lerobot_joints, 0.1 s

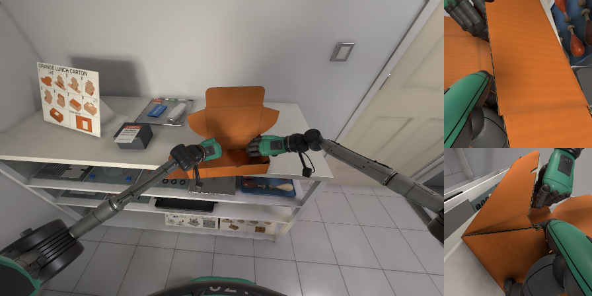R joints 53 44 -67 78 116 -41 -108, 565 -121 933, 54 24 -81, -19 97 16, 47, tips 15 24 123, 22 89 126, 4 84 125, -13 78 122, -28 83 109. L joints 28 31 -46 101 16 -46 -26, 552 84 933, 63 26 -73, -41 91 -3, 0, tips 16 -40 106, 19 -54 107, 6 -46 61, -10 -43 56, -22 -42 51. Torso joints 364. Base. Head 3 43. Camera 92 5 1425, 71 4 -70, 6 -100 0
{"right_j1.pos": 53.1, "right_j2.pos": 44.3, "right_j3.pos": -67.0, "right_j4.pos": 77.7, "right_j5.pos": 115.6, "right_j6.pos": -41.0, "right_j7.pos": -108.2, "right_grip.pos": 49, "right_thumb_x.pos": 14.7, "right_thumb_y.pos": 24.1, "right_thumb_z.pos": 122.8, "right_index_x.pos": 21.9, "right_index_y.pos": 88.7, "right_index_z.pos": 125.8, "right_middle_x.pos": 3.8, "right_middle_y.pos": 83.9, "right_middle_z.pos": 125.2, "right_ring_x.pos": -12.6, "right_ring_y.pos": 78.3, "right_ring_z.pos": 121.6, "right_little_x.pos": -27.5, "right_little_y.pos": 82.6, "right_little_z.pos": 109.5, "left_j1.pos": 27.9, "left_j2.pos": 31.0, "left_j3.pos": -46.1, "left_j4.pos": 101.1, "left_j5.pos": 15.9, "left_j6.pos": -45.8, "left_j7.pos": -26.2, "left_grip.pos": 0, "left_thumb_x.pos": 16.5, "left_thumb_y.pos": -39.8, "left_thumb_z.pos": 106.4, "left_index_x.pos": 18.9, "left_index_y.pos": -53.7, "left_index_z.pos": 107.5, "left_middle_x.pos": 6.2, "left_middle_y.pos": -45.7, "left_middle_z.pos": 60.6, "left_ring_x.pos": -10.3, "left_ring_y.pos": -42.7, "left_ring_z.pos": 56.1, "left_little_x.pos": -21.8, "left_little_y.pos": -41.9, "left_little_z.pos": 50.7, "t1.pos": 364.0, "forward.pos": 0.0, "left.pos": 0.0, "turn_left.pos": 0.0, "pan.pos": 3.3, "tilt.pos": 43.1}

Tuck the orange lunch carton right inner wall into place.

{"right_j1.pos": 55.4, "right_j2.pos": 45.0, "right_j3.pos": -70.5, "right_j4.pos": 80.0, "right_j5.pos": 110.0, "right_j6.pos": -37.8, "right_j7.pos": -101.0, "right_grip.pos": 34, "right_thumb_x.pos": 18.4, "right_thumb_y.pos": 45.1, "right_thumb_z.pos": 116.8, "right_index_x.pos": 20.3, "right_index_y.pos": 63.6, "right_index_z.pos": 122.8, "right_middle_x.pos": 4.0, "right_middle_y.pos": 76.9, "right_middle_z.pos": 124.2, "right_ring_x.pos": -12.6, "right_ring_y.pos": 79.9, "right_ring_z.pos": 121.6, "right_little_x.pos": -27.6, "right_little_y.pos": 83.1, "right_little_z.pos": 109.4, "left_j1.pos": 27.8, "left_j2.pos": 30.7, "left_j3.pos": -46.4, "left_j4.pos": 99.6, "left_j5.pos": 15.8, "left_j6.pos": -45.2, "left_j7.pos": -26.3, "left_grip.pos": 0, "left_thumb_x.pos": 20.5, "left_thumb_y.pos": -57.6, "left_thumb_z.pos": 94.4, "left_index_x.pos": 22.9, "left_index_y.pos": -38.7, "left_index_z.pos": 96.5, "left_middle_x.pos": 6.2, "left_middle_y.pos": -44.5, "left_middle_z.pos": 63.5, "left_ring_x.pos": -10.4, "left_ring_y.pos": -43.0, "left_ring_z.pos": 56.1, "left_little_x.pos": -21.4, "left_little_y.pos": -41.9, "left_little_z.pos": 50.6, "t1.pos": 363.7, "forward.pos": 0.0, "left.pos": 0.0, "turn_left.pos": 0.0, "pan.pos": 3.3, "tilt.pos": 43.1}
